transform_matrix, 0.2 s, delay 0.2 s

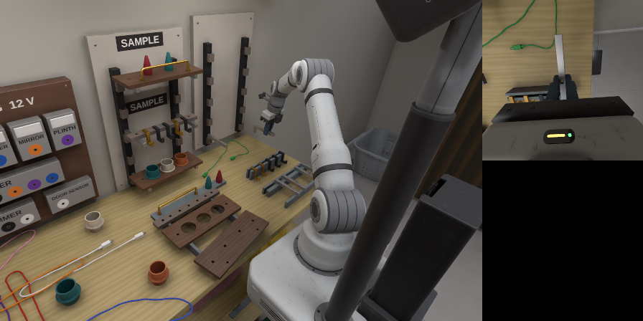R 638 -373 136, 17 1 -99, 9 -100 0, 11. Base. Camera -169 586 793, 59 -59 -55, -67 -74 8
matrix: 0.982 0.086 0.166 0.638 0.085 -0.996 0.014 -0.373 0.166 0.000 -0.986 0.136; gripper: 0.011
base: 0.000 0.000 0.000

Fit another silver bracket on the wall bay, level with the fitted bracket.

matrix: 0.981 0.087 0.171 0.712 0.086 -0.996 0.014 -0.383 0.172 0.001 -0.985 0.149; gripper: 0.000
